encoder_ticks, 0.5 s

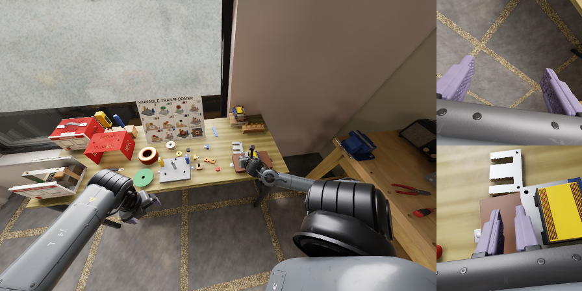R joints -41 38 9 115 19 -54 -123, 329 -561 920, 47 -56 -68, -77 -64 0, 20. L joints 97 -5 -119 67 -65 18 -35, 533 -39 1031, 1 -1 -100, -33 -94 1, 94. Torso joints 544. Base. Head -58 52. Camera 200 -64 1671, 33 -52 -79, -85 -53 0
1577,2478,2154,3361,2266,1428,651,20,3157,1986,698,2806,1312,2253,1651,94,544,0,0,2048,1387,2639

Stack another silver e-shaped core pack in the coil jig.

1636,2491,2147,3330,2231,1415,659,30,3157,1986,698,2805,1312,2254,1651,94,544,0,0,2048,1387,2639
